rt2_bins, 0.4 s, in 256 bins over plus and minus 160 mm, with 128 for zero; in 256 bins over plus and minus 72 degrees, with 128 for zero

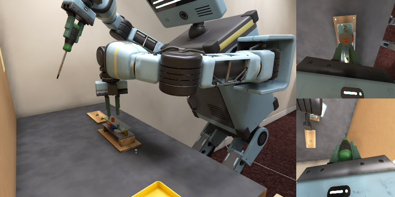R 614 -84 376, 40 13 -91, 69 61 39, 29. L 503 -13 99, 0 0 -100, -99 13 0, 22. Base. Camera 658 642 322, -41 -88 -25, -91 42 -2

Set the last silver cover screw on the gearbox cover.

0 128 128 128 128 128 128 254 114 202 128 128 128 145 205 128 128 128
